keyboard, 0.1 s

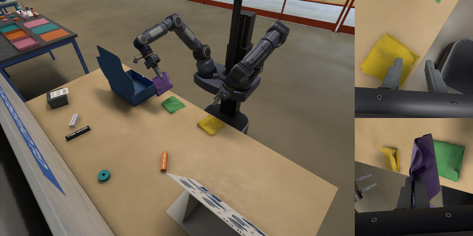R -143 653 1028, 45 76 -46, -54 65 54, 3. L 168 734 870, -44 89 15, 31 0 95, 36. Base. Camera 1675, -4 70 71, 100 6 0

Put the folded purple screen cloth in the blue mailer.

R> w1 x3 L> w1 B 4 -26 0.0
